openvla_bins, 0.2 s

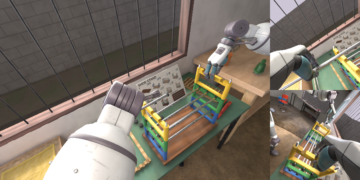R 446 -82 799, 11 74 66, -85 41 -33, 12, tips 22 42 153, 33 75 154, 9 75 154. L -45 113 578, 12 71 69, 52 55 -65, 8, tips 21 -43 153, 34 -71 155, 9 -72 154. Base. Camera 918, -13 -73 -67

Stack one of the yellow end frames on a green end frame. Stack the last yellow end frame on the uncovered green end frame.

128 131 131 128 128 128 0 128 128 128 128 128 128 128 128 128 128 128 128 128 128 128 0 128 128 128 128 128 128 128 128 128 128 128 128
